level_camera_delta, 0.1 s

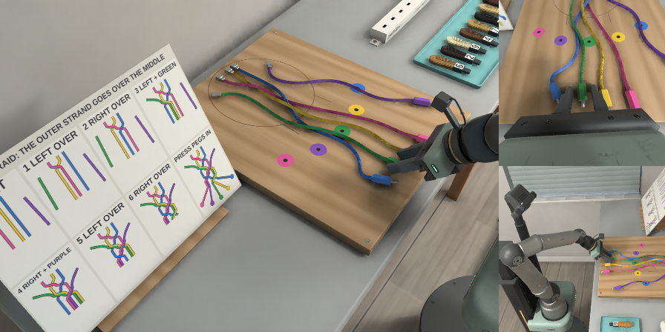R 285 733 661, -55 73 40, 58 0 81, 34. Camera 751, 0 75 66, 100 0 0

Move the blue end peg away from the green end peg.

R500491499
